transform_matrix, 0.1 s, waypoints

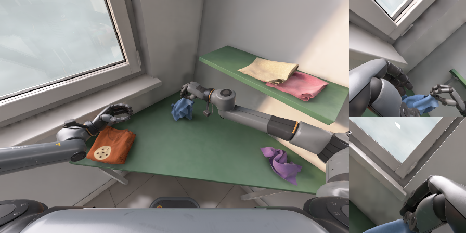R 609 -48 985, 43 45 -78, 49 61 62, 0, tips 15 47 120, 24 51 123, 6 56 125, -13 49 121. L 468 210 1006, 11 -99 -9, -99 -11 0, 35, tips 17 -21 123, 26 -72 125, 6 -72 125, -15 -72 121. Base. Head 0 50. Camera 127 0 1398, 64 0 -77, 0 -100 0
right matrix: -0.757 0.490 0.433 0.609 0.652 0.612 0.447 -0.048 -0.046 0.621 -0.783 0.985; gripper: 0.000; thumb: 0.015 0.047 0.120; index: 0.024 0.051 0.123; middle: 0.006 0.056 0.125; ring: -0.013 0.049 0.121
left matrix: 0.015 -0.994 0.112 0.468 -0.088 -0.113 -0.990 0.210 0.996 0.005 -0.090 1.006; gripper: 0.035; thumb: 0.017 -0.021 0.123; index: 0.026 -0.072 0.125; middle: 0.006 -0.072 0.125; ring: -0.015 -0.072 0.121
base: 0.000 0.000 0.000
head: 0.001 0.881

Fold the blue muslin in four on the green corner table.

right matrix: -0.757 0.487 0.436 0.610 0.652 0.613 0.447 -0.048 -0.050 0.622 -0.781 0.986; thumb: 0.020 0.063 0.112; index: 0.023 0.039 0.118; middle: 0.006 0.047 0.121
left matrix: 0.015 -0.994 0.112 0.467 -0.088 -0.113 -0.990 0.209 0.996 0.005 -0.090 1.007; index: 0.026 -0.073 0.124; ring: -0.014 -0.072 0.121
base: 0.000 0.000 -0.001
head: 0.007 0.879
